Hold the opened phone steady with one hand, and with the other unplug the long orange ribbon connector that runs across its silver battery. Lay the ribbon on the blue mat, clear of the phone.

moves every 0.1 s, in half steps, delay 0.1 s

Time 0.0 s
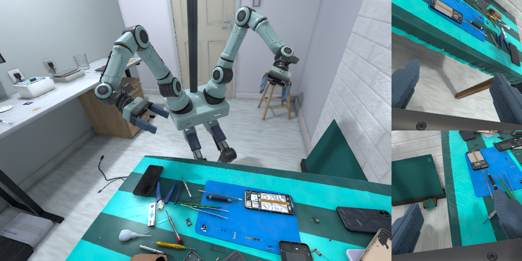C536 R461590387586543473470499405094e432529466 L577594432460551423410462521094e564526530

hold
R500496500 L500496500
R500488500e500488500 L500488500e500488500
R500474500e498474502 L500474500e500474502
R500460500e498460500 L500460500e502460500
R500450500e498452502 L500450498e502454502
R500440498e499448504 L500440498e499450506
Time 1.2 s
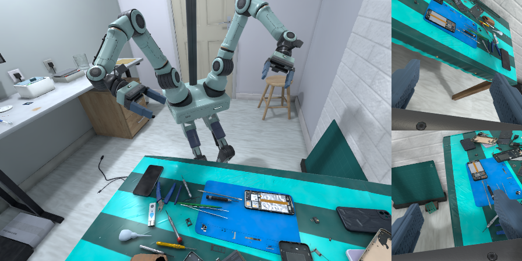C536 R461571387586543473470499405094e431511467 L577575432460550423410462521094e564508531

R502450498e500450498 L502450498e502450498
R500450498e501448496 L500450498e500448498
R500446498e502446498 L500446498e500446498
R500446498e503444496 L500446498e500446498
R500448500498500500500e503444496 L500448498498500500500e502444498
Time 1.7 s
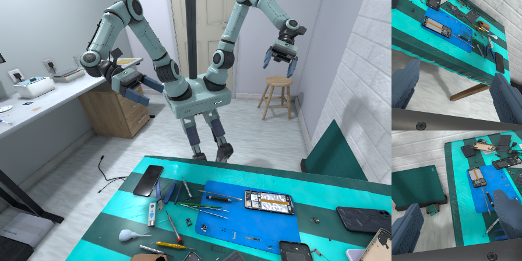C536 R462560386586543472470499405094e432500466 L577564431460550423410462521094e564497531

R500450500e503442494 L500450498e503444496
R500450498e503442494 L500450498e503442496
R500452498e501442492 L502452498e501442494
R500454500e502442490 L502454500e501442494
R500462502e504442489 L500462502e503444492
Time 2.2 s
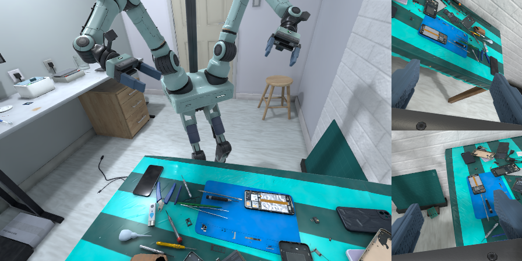C536 R462548386586543472470498405094e432487465 L577552431461550423410462521094e564484530

R500474502502500500500e504452487 L497474504502500500500e503454492
R499490504e502472490 L497490504e503472494
hold
hold
R497496506
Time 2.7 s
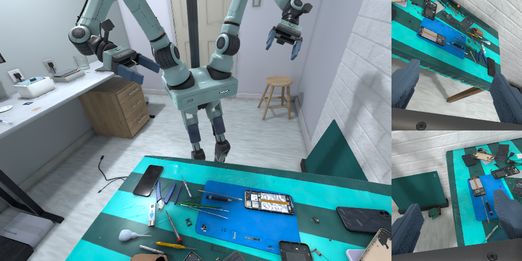C536 R462545387586543473470499405094e433480463 L577549431460551423410461521094e565478529

hold
hold
R514510488500500500460 L499510484500500498460
R526522482502498502460 L495522471500500498460
R542538471502498502460 L490536452501500496460
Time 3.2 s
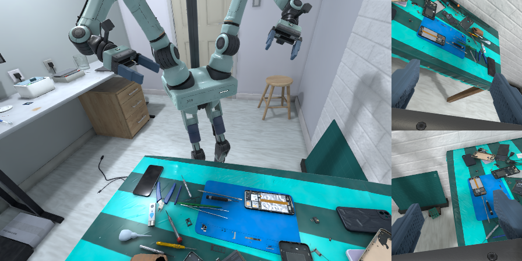C536 R462545386586543472470499405064e433481462 L577549431461551423410462521067e566479527

R554550461501498504466 L490548433501500494476
R568564451503498505500 L488560419502500490500
R575570446503498507500 L486568410500500488500
R579574445503498507500 L486570406500500488500
R579576445503498509500 L485572406501500486500
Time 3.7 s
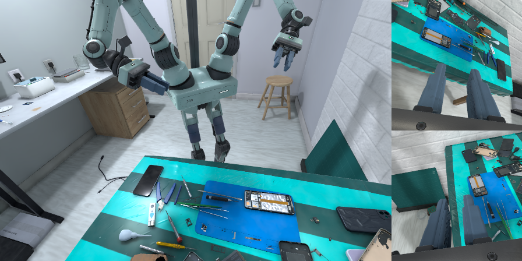C536 R476558377585547475472499404020e434486449 L574561414464554424408468521030e575483510

R581578447504496509500 L487572404501500486500
R581576446504496509500 L487574404501498486500
R581578446504496509500 L487574404501498484500
R579578445504498509500 L486574406501498484500
R579578447504498509500 L486574406501500484500
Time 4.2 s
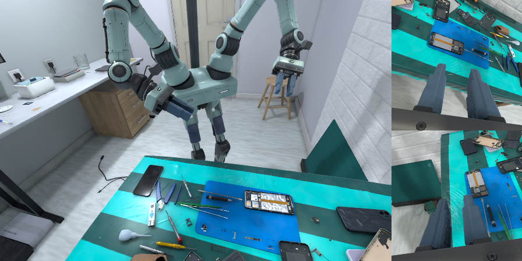C536 R494576365582553480475501403020e441496431 L571578393470558424405477521030e581493488

R579578447504498509500 L486574406501500484500
R578580449504496509500 L486574406501500484500
R578580449503496509500 L488576406501498484500
R578580449503496509500 L488576406501498486500
R578580449503498507500 L488576406501498486500
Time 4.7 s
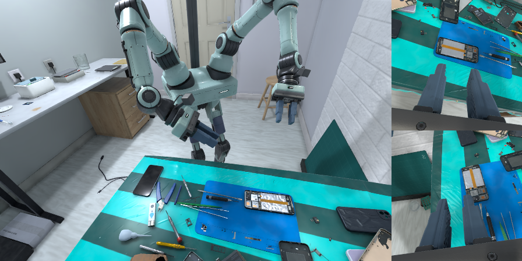C536 R512594353579559484478503402020e452511416 L567595373477562425403488520030e580507468

R576582451503498507500 L488578408501500486500
R576584453503498507500 L488578408500500488500
R576586453503498507500 L490580411500500490500
R573586456 L491580413499498492500e472606440
R566580463501500504500 L493576426499498494500e463598447
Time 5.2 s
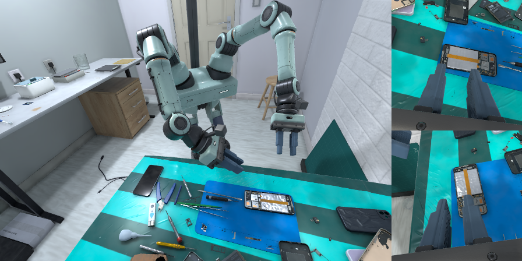C536 R529612342576564488480505402020e468533407 L564613353482565426402497521030e575529452

R552570471 L491566435
R538556478 L494552452498500498500
R527542487 L494538466
R516526493 L497522481
L499510492
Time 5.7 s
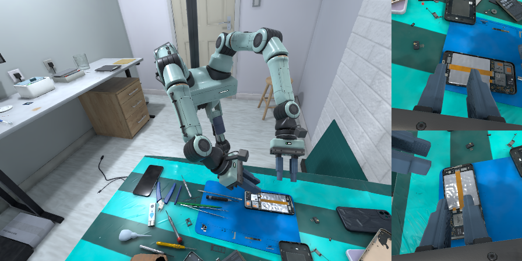C536 R539626337575565488480505402020e475550405 L562626341484565426402499520030e566543444

hold
hold
hold
R504506499 L501508492
R511514498 L501518484
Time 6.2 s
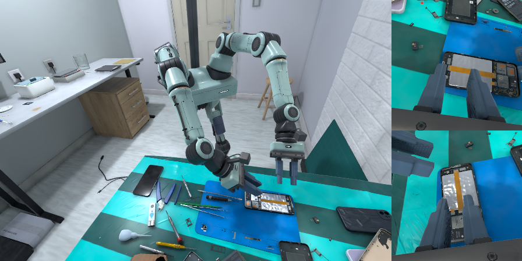C536 R540627337575565488480505402020e476551405 L563627340484565425402499520030e565544443

R517526497 L498534475
R521530494 L497544469
R521534494 L497546473500502500500
R517532495 L497540481
R511526496 L500530490
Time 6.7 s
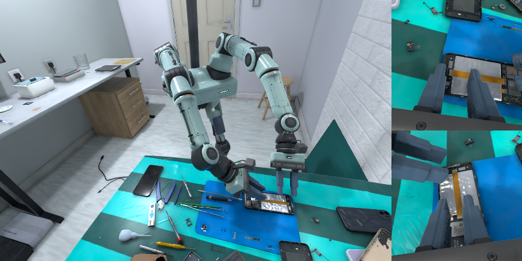C536 R544633336575565488480505402020e479561406 L562636335483565426402499521030e558558441

R506520499 L501522494
R504516499 L501516496
R502512498 L500512498
hold
L500512502
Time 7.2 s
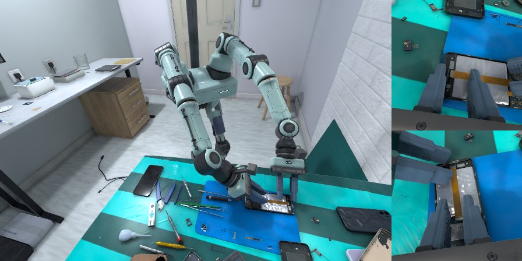C536 R545637336575565488480505402020e480567407 L562638334483564425402499521030e557563441

hold
hold
hold
R500500502
L501510504
R500506502
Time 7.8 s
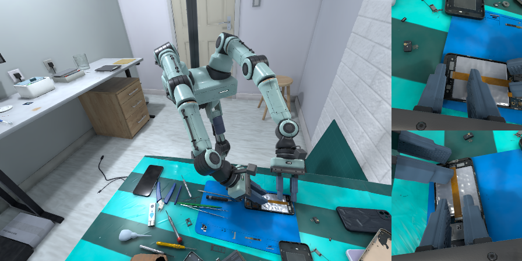C536 R544637336575565488480505402020e480566407 L562638333484564425402499521030e557564441

R500510500
R500514500
R500512498
hold
R500508500
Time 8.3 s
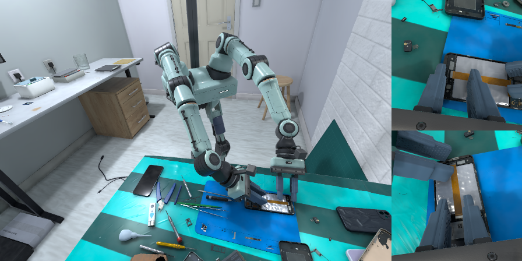C536 R544638336576564488480504402020e480569408 L562638334483564425402499521030e557564441

hold
R498508500500500500496
hold
R500508500500500500496
R500508502502500502496 L499510504
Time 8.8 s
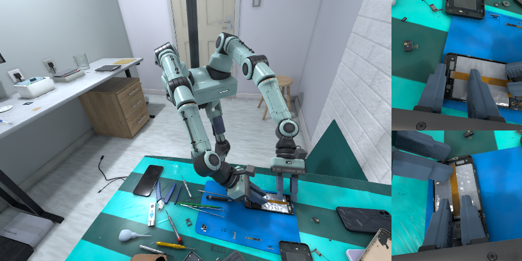C536 R544639336576564488480504402014e480569408 L562638334484564425402499521030e557564441

R500508500502500502496
R500508500502500502497
R500508500500500500497
hold
R500506500
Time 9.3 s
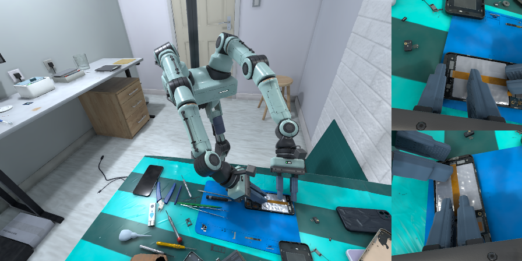C536 R544639336576564488480504402010e480569408 L562638334484564425402500521030e557564441

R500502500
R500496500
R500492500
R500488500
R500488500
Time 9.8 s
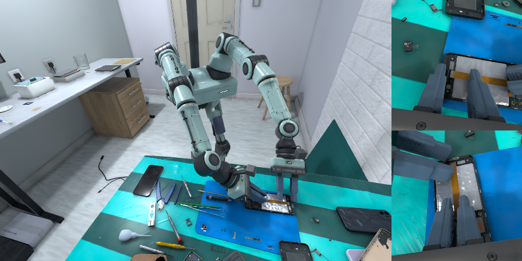C536 R544638336576564488480504402010e479567407 L562638334484564425402499521030e557564441

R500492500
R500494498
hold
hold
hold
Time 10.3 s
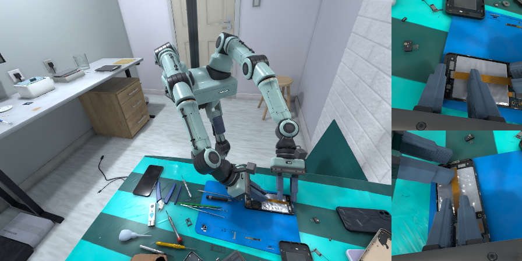C536 R544636336576564488480504402011e479565407 L562638334484564425402499521030e557564441

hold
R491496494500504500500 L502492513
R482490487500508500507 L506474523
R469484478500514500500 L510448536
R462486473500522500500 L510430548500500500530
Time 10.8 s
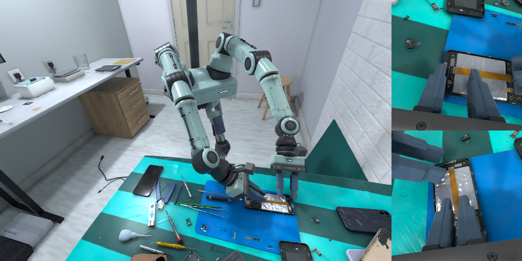C536 R542635334575564484476504403008e478561406 L563634337484564425402499521030e561554441

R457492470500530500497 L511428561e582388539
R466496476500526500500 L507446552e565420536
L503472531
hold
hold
